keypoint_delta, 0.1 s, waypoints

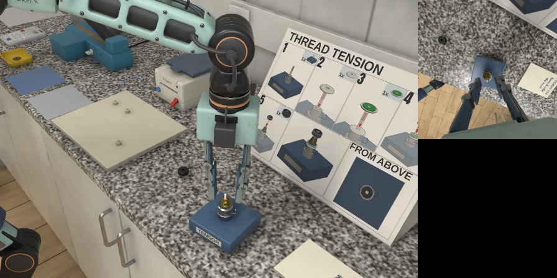R 30 519 576, 0 100 0, 99 0 -17, 35. Base. Camera 621, 0 58 82, 100 0 0

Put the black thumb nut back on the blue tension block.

R489470511502500499502500497 B500500500
